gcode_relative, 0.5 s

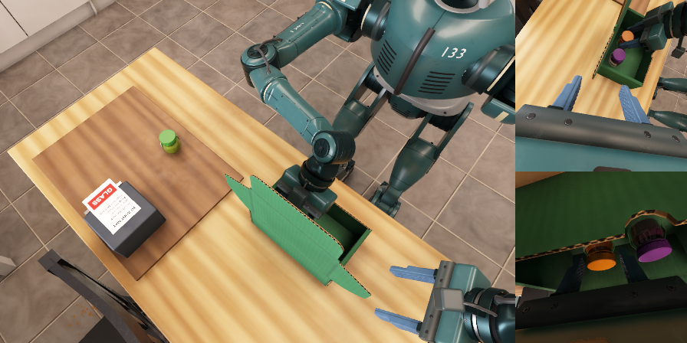R 585 -3 48, 57 -3 -82, 3 100 -1, 56. L 610 220 191, 14 -61 -78, -98 -22 0, 62. Base. Camera 786 123 741, -32 -33 -89, -66 75 -4

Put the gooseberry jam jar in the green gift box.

T1 G91 G1 X-10.4 Y0.6 Z27.8
